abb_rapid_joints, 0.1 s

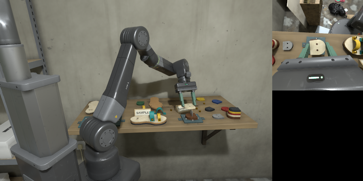R joints 14 41 74 -24 88 136, 499 -260 89, -44 -32 -84, -59 81 0, 55. Torso joints 331. Base. Camera -356 -433 461, 82 48 -32, 49 -87 -6
MoveAbsJ [14.0,40.9,73.7,-24.2,88.0,135.6], vmax, fine, tool0;
g_MoveTo 55.0;
Set_torso [331.5];
Set_base [0.0,0.0,0.0];

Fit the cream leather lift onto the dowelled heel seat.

MoveAbsJ [16.2,42.6,70.6,-22.8,90.9,138.7], vmax, fine, tool0;
g_MoveTo 45.4;
Set_base [-0.1,0.2,0.0];
